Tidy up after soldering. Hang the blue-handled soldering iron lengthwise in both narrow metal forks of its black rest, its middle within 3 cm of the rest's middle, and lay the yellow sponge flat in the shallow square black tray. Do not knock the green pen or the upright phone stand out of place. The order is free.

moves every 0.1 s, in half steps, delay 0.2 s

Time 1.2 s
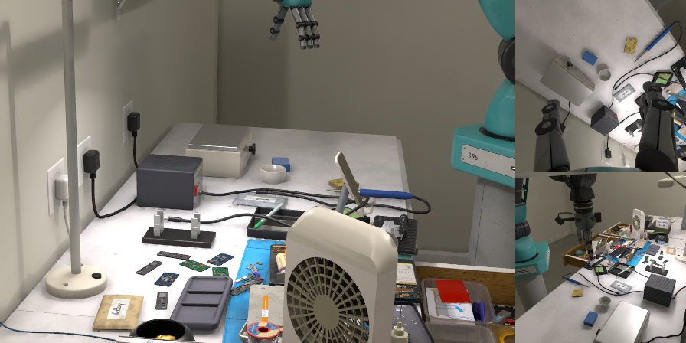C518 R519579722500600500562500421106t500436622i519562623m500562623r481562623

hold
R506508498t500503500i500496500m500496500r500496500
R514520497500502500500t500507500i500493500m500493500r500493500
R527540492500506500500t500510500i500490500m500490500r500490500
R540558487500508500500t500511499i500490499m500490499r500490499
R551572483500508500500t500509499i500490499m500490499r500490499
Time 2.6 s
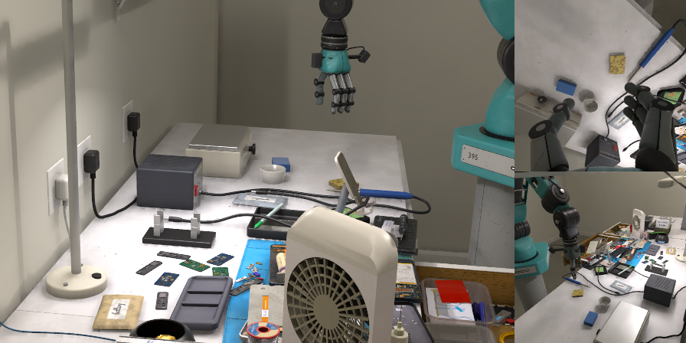C518 R547621713500600500546500411063t500459622i519537623m500537623r481537623

R546582487t500502500i500501500m500501500r500501500
R536568488i500501500m500501500r500501500
R524550491t500503500
R513528495
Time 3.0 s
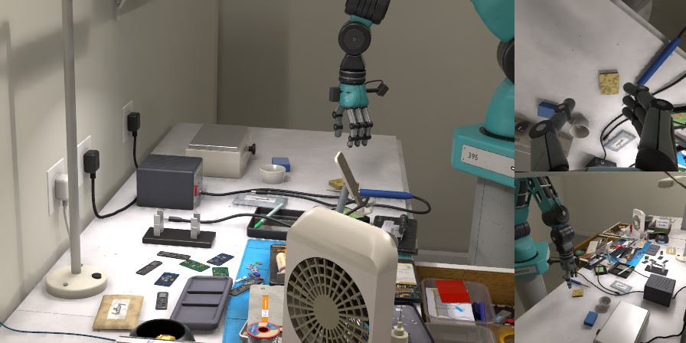C518 R556637710500600500545500411063t500459622i519537623m500537623r481537623

hold
R501502502
hold
R500502500
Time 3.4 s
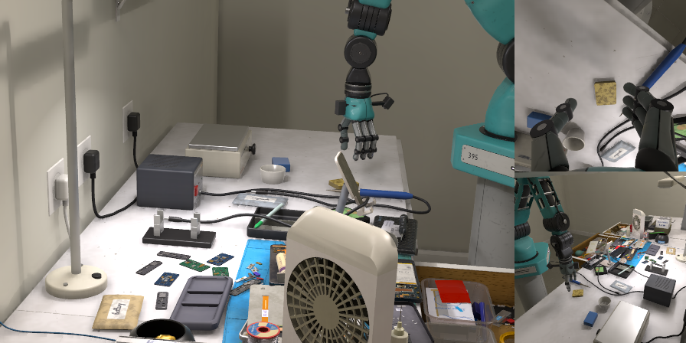C518 R557639710500600500545500411063t500460622i519537623m500537623r481537623

hold
hold
Ri500499500m500499500r500499500
R496510495t500503500i500498500m500498500r500498500
R489522489t500506500i500497500m500497500r500497500
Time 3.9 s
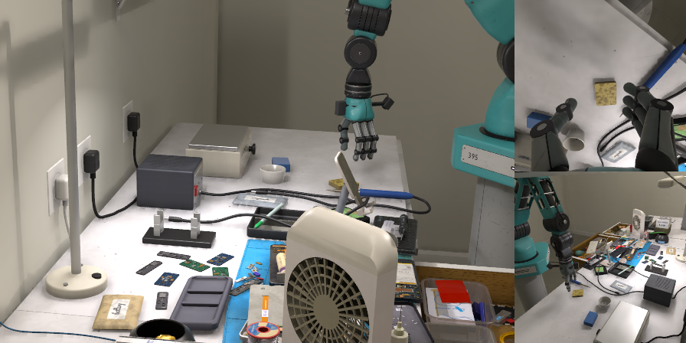C518 R557639710500600500545500411062t500460622i519537623m500537623r481537623

R485538482t500501500i500499500m500499500r500499500
R482548481500498500500t500502500i500498500m500498500r500498500
R485546482t500499500i500501500m500501500r500501500
R489538489500498500500i500501500m500501500r500501500
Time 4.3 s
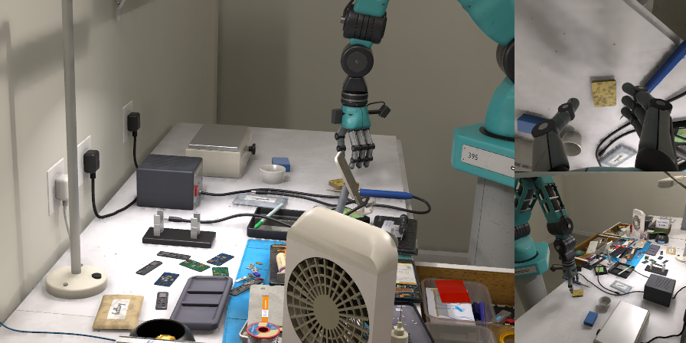C518 R555646707500600500546500411058t500463622i519536623m500536623r481536623

R493530492i500501500m500501500r500501500
R496526495
R499524496
R497522499
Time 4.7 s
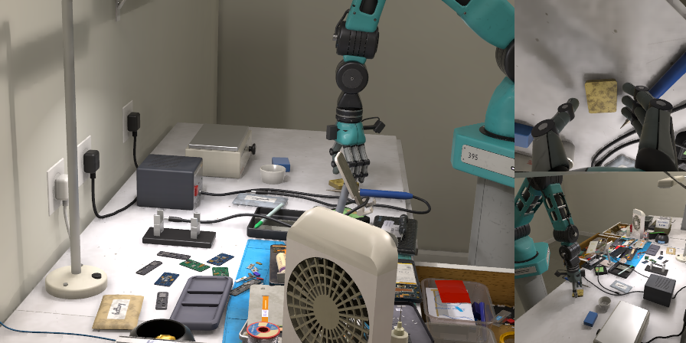C518 R553653705500600500546500411059t500463622i519536623m500536623r481536623

R497514499
hold
hold
R500502500
R500498500t500501499i500498500m500498500r500498500
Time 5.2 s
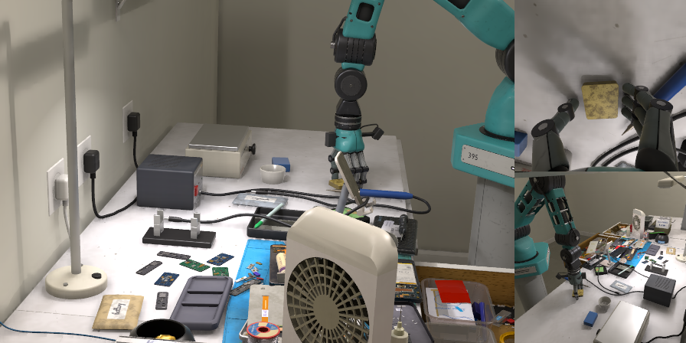C518 R553656705500600500547500411059t500463622i519536623m500536623r481536623

Rt500505500i500495500m500495500r500495500
hold
Rt500505500i500495500m500495500r500495500
Rt500505500i500495500m500495500r500495500
Rt500505500i500495500m500495500r500495500
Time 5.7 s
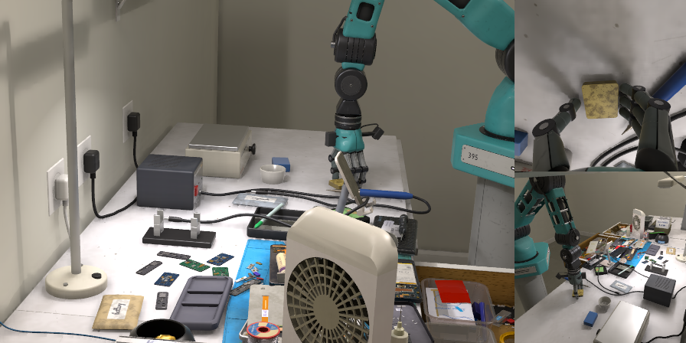C518 R553656705500600500546500411050t500467622i519532623m500532623r481532623

Rt500501500i500499500m500499500r500499500
Rt500505499i500498500m500498500r500498500
Rt500508499i500496500m500496500r500496500
Rt500510498i500495499m500495499r500495499
Rt500509498i500494499m500494499r500494499
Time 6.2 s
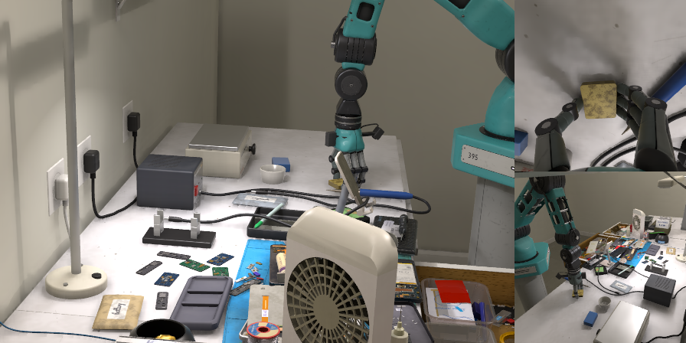C518 R553656705500600500546500411043t500471622i519528623m500528623r481528623

hold
Rt500503500i500497500m500497500r500497500
Rt500501500
Rt500500501
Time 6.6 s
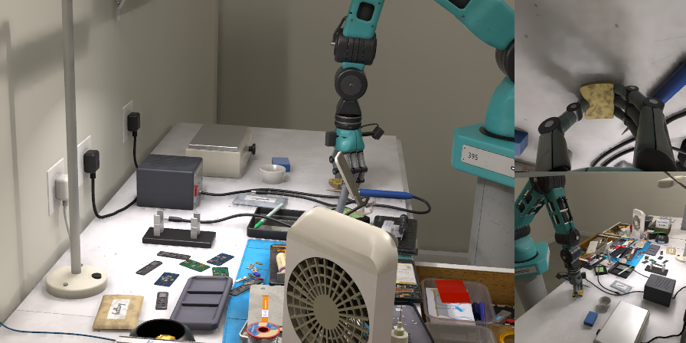C518 R553656705500600500546500411030t500478620i519523622m500523622r481523622

R500498500
R500490500t500499500
R500478500
R500466500
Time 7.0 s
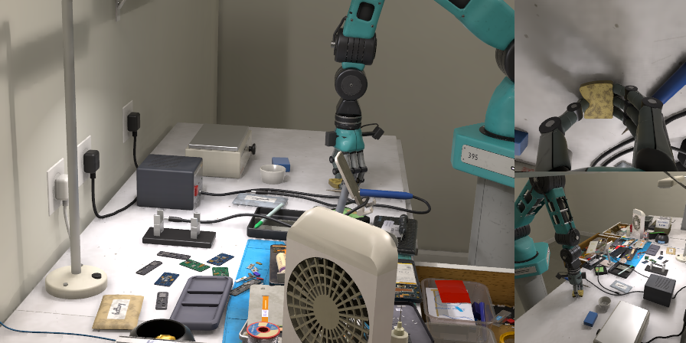C518 R553655705500600500546500411031t500477621i519523623m500523623r481523623

R500460500
R500460500i500500501r500500501
R500466500
R500478500
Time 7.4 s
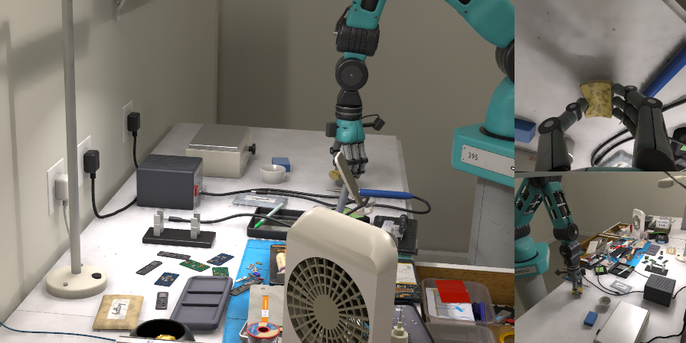C518 R553648705500600500546500411032t500476621i519522623m500523623r481522623

R500492500t500500501m500500501
hold
hold
Rt500501500m500499500
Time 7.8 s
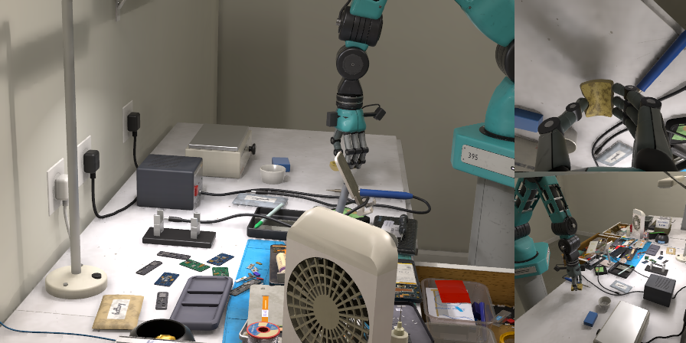C518 R553644705500600500546500411033t500475621i519523624m500523623r481523624

R495494493
R490484480
R479474461
R467464440
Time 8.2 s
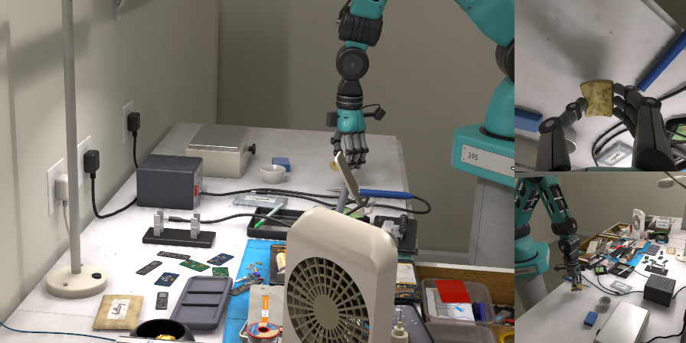C518 R552643703500600500546500411034t500475622i519523624m500523624r481523624

R463466431500508500500t500502500
R464474434500522500500
R467484442500534500500
R469490441500538500500
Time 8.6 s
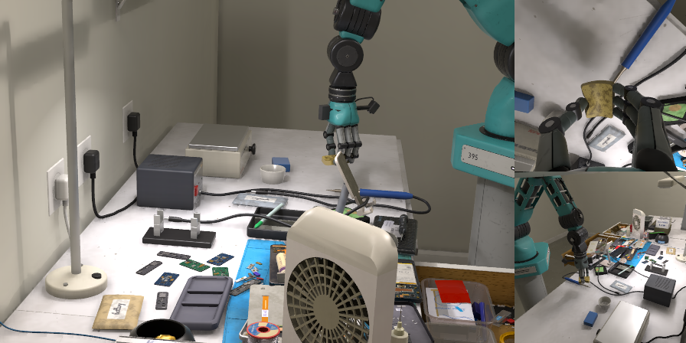C518 R544637690500600500540500408033t500475622i519523624m500523624r481523624

R468494439500538500500i500499499r500499499
R466496438500538500500
R465500436500538500500m500498500
R465502436498538501500i500499500r500499500
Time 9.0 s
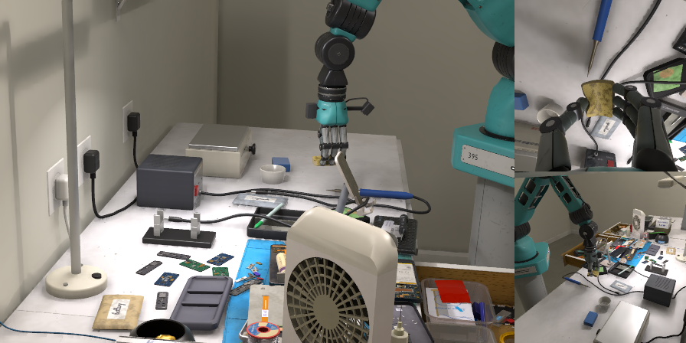C518 R538635679500600500517500401033t500476622i519522623m500523624r481522623

R465504436498536501500
R464506434500532500500
R460510428500524500500
R455512421
